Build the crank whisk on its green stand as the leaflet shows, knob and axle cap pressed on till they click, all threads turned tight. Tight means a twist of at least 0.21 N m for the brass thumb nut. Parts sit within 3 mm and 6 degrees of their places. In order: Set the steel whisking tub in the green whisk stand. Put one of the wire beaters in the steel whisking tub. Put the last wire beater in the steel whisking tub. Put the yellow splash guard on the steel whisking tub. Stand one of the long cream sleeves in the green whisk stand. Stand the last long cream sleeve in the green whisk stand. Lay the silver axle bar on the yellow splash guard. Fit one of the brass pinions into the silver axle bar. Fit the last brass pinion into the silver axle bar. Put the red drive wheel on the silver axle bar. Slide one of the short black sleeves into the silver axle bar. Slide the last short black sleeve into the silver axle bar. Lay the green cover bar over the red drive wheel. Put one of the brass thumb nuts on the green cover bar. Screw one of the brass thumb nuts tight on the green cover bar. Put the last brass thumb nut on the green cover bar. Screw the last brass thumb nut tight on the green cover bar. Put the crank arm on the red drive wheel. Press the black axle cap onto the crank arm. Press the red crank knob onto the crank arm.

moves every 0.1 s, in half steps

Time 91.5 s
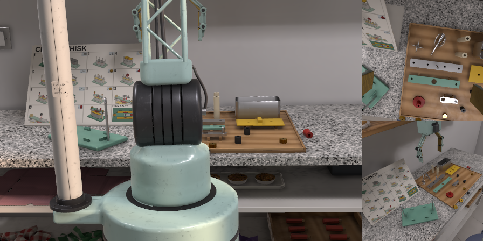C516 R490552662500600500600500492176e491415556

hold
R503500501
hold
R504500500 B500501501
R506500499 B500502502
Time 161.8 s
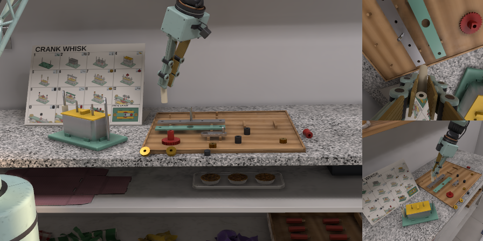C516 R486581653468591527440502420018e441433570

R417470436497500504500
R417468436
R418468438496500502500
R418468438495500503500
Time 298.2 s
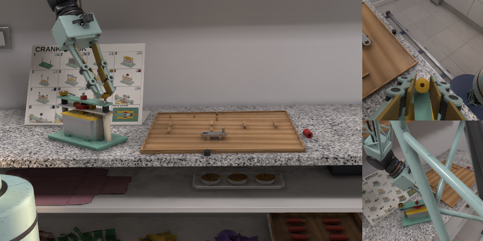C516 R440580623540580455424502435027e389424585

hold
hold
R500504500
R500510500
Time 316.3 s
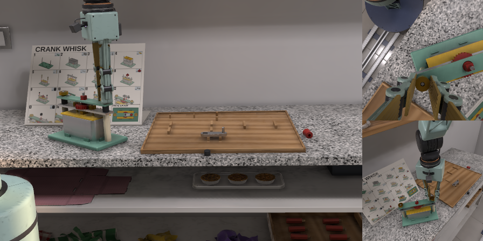C516 R441584622500600500459501591026e397414553

hold
R500500500500516500500
R500500500500548500500
R500500500500572500500
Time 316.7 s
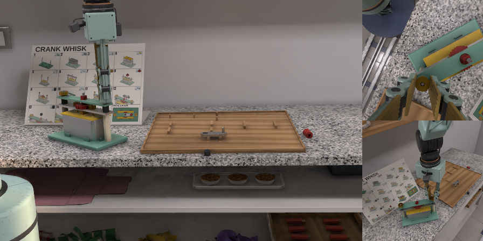C516 R441584622500600499481501598026e397414553

R500500500500582500500
R500500500500582500500
R500500500500582500500
R499500498500582500500
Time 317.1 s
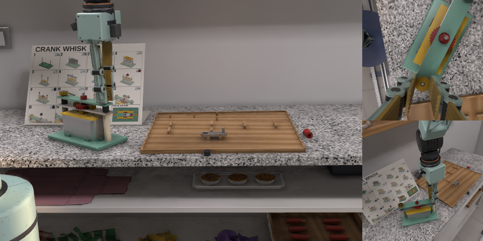C516 R441584622500600500542501591026e398414554

R499500498500582500500
R499500498500582500500
R499500498500582500500
R499500498500582500500
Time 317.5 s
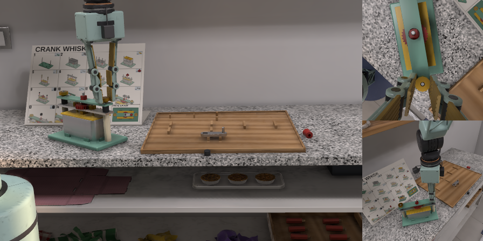C516 R441584622500600500587500549026e398414553

R499500498500582500500
R499500498500582500500
R499500498500582500500
R499500498500582500500
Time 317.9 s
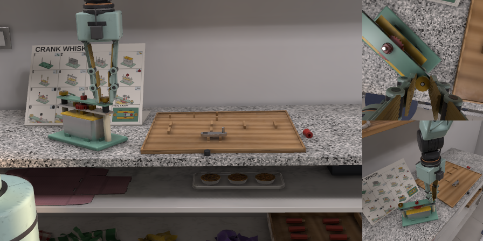C516 R441584622500600500599501488026e398414553

R499500498500582500500
R499500498500582500500
R499500498500582500500
R499500498500582500500
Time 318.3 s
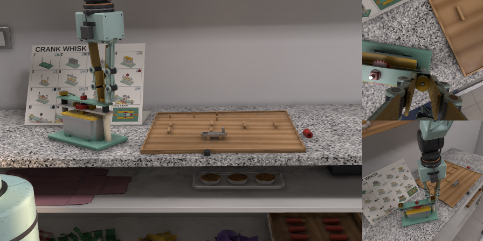C516 R441584622500600501573501432026e398414553

R499500498498582501500
R499500498498582501500
R497498499500580500500
R497498499500578500500
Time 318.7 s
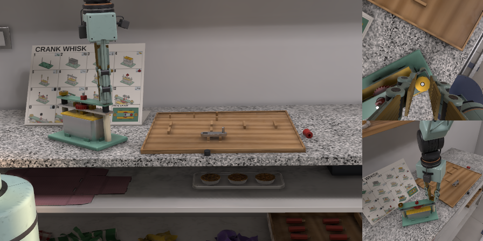C516 R441584622500600501520501402026e397414553

R499498498498578501500
R499498498500580500500
R497498499500580500500
R497498499498578501500
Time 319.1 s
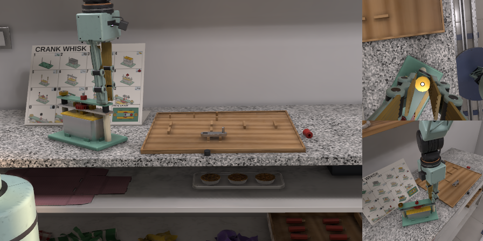C516 R441585622501600500461501408026e397414553

R498498501501578502500
R500498500501580502500
R500498500501580502500
R498498501500578500500
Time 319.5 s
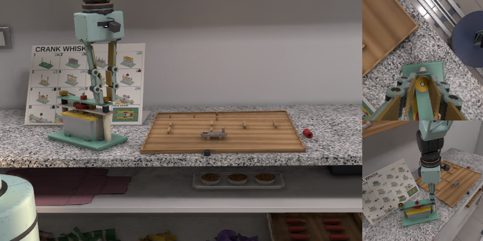C516 R441585622501600500416501446026e397414553

R498498501500578500500
R500498500501580502500
R500498500501580502500
R500498500500578500500
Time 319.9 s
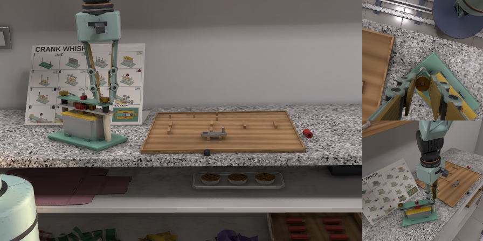C516 R441585622501600500400501503026e397414553

R500498500500576500500
R500498500500552500500
R500498500500520500500
hold
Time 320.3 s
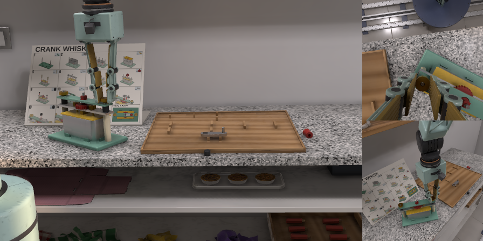C516 R441585622500600500406500533026e397414553

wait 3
R500496500
hold
hold
R500496500500500500510
hold
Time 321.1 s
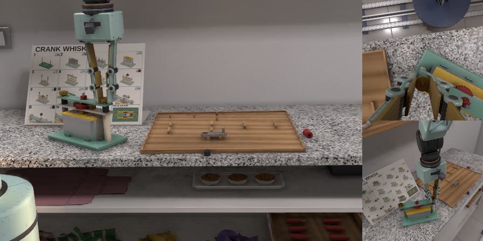C516 R441585622500600500406500533026e397414553

hold
hold
hold
hold
R500500500500488500500
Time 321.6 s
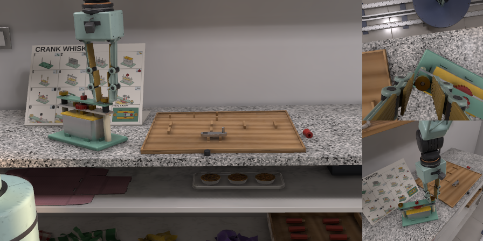C516 R441584622500600500406500533037e397414553

R500500500500456500500
R500500500500430500500
R500500500500422500500
R500500500500422500500
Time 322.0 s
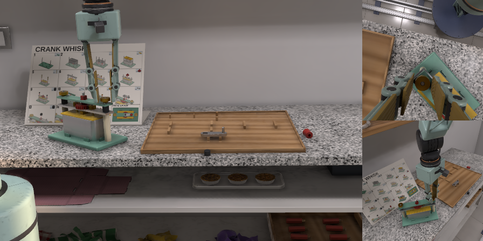C516 R441584622500600500401501490037e397414553

R500500500500420500500
R500500500500420500500
R500500500500422500500
R499500498500422500500
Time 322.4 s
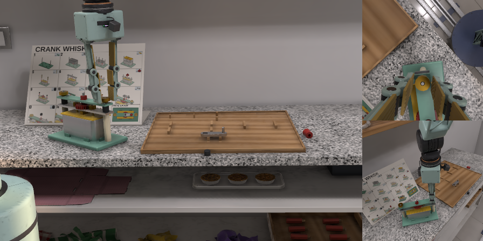C516 R441584622500600501424501435037e397414553

R499500498500420500500
R500500500500420500500
R501500502498422501500
R500500500498422501500
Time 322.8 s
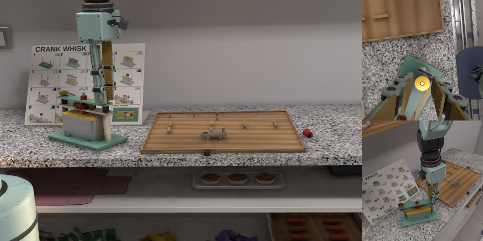C516 R441584622500600501467501405037e397414553

R500500500500420500500
R500500500500420500500
R500500500500422500500
R500500500500422500500
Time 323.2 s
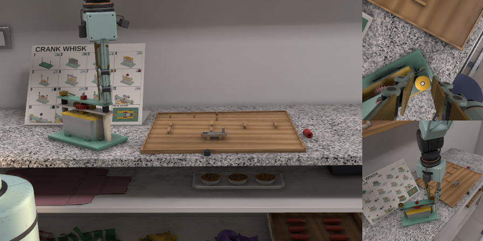C516 R441584622500600500534500406037e397414553

R500500500500420500500
R500500500500420500500
R500500500500422500500
R500500500500422500500
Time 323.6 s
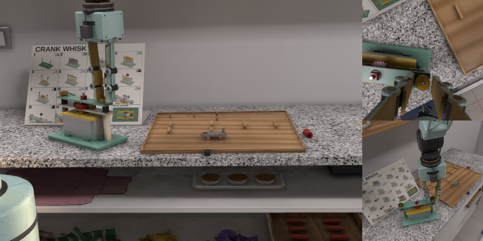C516 R441584622500600500577500436037e397414553

R501502502500420500500
R500500500500418500500
R500500500500418500500
R500500500500418500500
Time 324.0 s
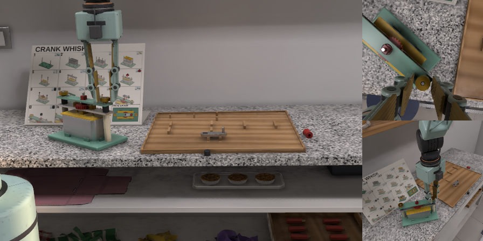C516 R441584622500600500600500492037e397414553

R500500500500418500500
R499500498500418500500
R500500500500418500500
R500500500500418500500
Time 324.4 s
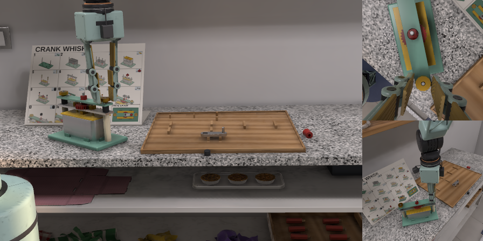C516 R441584622500600500581500559037e397414553

R500500500500418500500
R500500500500418500500
R500500500500420500500
R500500500500420500500
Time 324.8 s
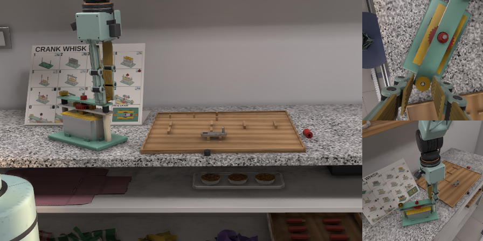C516 R441584622500600500531500595037e397414553

R500500500500420500500
R500500500500422500500
R500500500500422500500
R500500500500434500500
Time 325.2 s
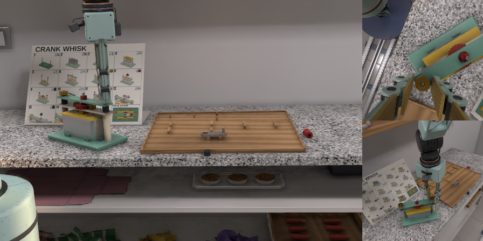C516 R441584622500600500472500596037e397414553

R500500500500464500500
hold
hold
hold
hold
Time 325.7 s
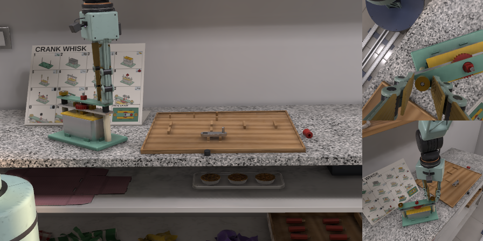C516 R441584622500600500457500590037e397414553

hold
R500502500
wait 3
R500500500500500500463
hold
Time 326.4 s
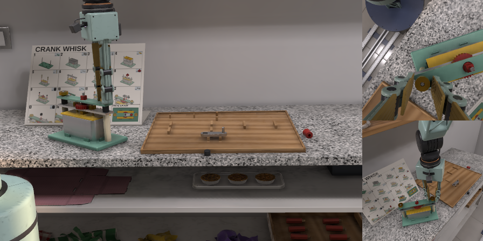C516 R441584622500600500457500590036e397414553

hold
hold
hold
hold
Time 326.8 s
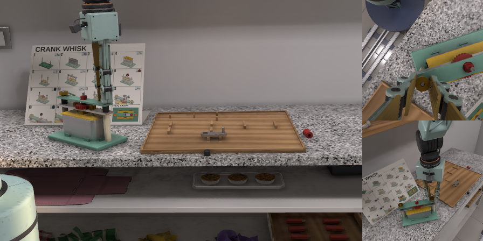C516 R441584622500600500457500590026e397414553

R500500500500512500500
R500500500500542500500
R500500500500568500500
R500500500500578500500
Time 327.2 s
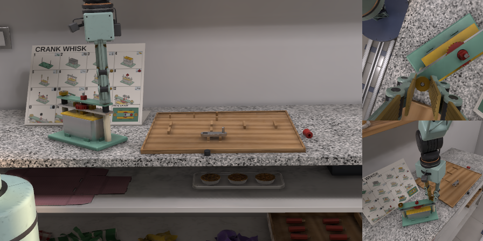C516 R441584622500600500492500600026e397414553

R500500500500580500500
R500500500500580500500
R502500499500582500500
R502500499500582500500
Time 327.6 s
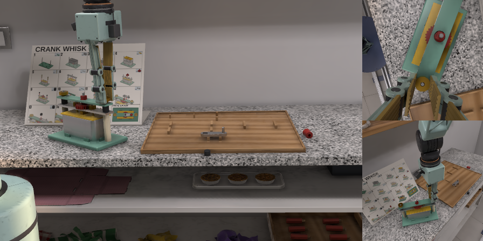C516 R441584622500600500551500586026e397414553

R499500498500582500500
R499500498500582500500
R499500498500582500500
R501498497500582500500
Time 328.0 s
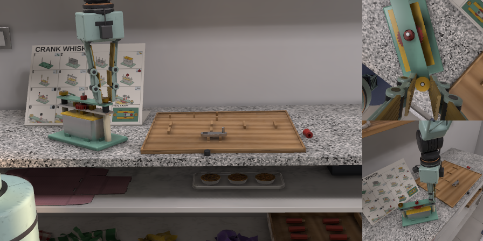C516 R441584622500600500592500540026e398414554

R499498498500582500500
R499498498500582500500
R499498498500582500500
R499498498500582500500
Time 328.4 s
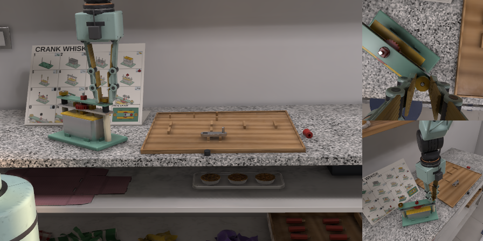C516 R441585622500600500598500478026e398414553

R499498498500582500500
R499498498500582500500
R499498498500582500500
R499498498500580500500
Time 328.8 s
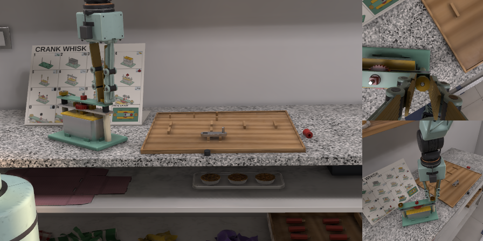C516 R441585622500600500566500425026e398414553

R499498498500580500500
R497498499500580500500
R497498499500580500500
R497498499500578500500
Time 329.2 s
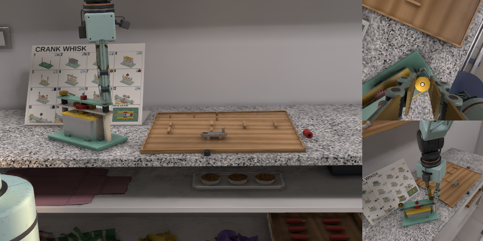C516 R441585622500600500512500401026e398414553

R497498499500578500500
R497498499500580500500
R497498499500580500500
R497498499500578500500
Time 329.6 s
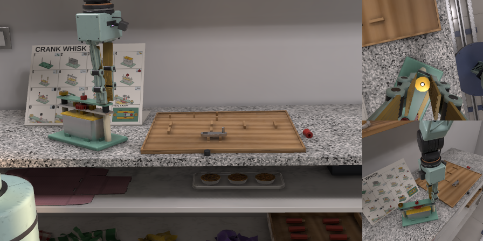C516 R441585622500600500453500412026e397414553

R497498499500578500500
R498498501500578500500
R498498501500580500500
R498498501500580500500
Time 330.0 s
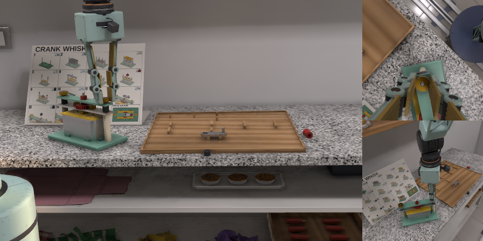C516 R441585622500600500411500454026e397414553

R498498501500578500500
R498498501500578500500
R498498501500580500500
R498498501500580500500
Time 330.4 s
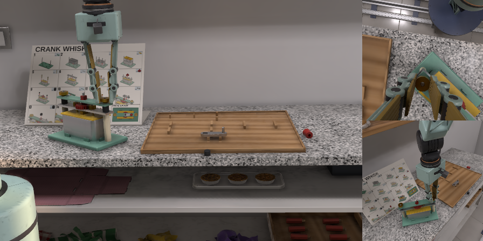C516 R441585622500600500401500512026e397414553

R498498501500564500500
R500498500500532500500
hold
hold
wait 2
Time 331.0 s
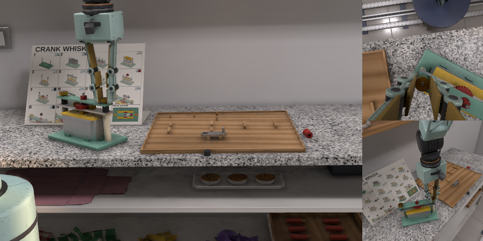C516 R441585622500600500406500533026e397414553

R500496500
hold
hold
R500496500500500500510
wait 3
R500498500
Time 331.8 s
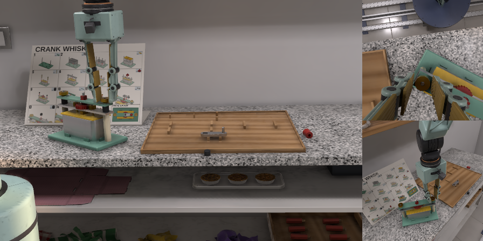C516 R441584622500600500406500533037e397414553

hold
R500500500500484500500
R500500500500454500500
R500500500500430500500
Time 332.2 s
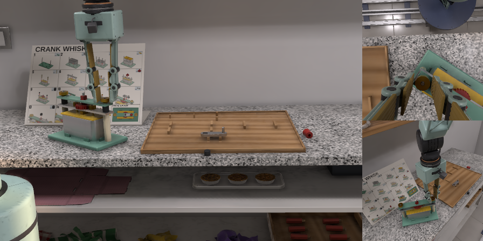C516 R441584622500600500402500518037e397414553

R500500500500420500500
R500500500500420500500
R500500500500422500500
R500500500500422500500
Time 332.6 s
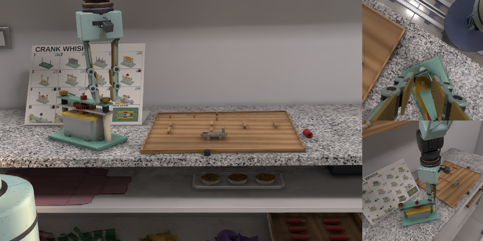C516 R441584622500600500409500459037e397414553

R500500500500420500500
R500500500500420500500
R500500500500422500500
R500500500500422500500
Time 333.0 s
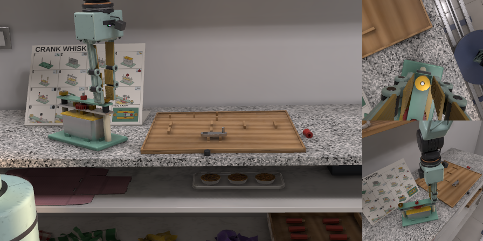C516 R441584622500600501448501414037e397414553

R500500500500420500500
R500500500500420500500
R500500500500422500500
R500500500500422500500
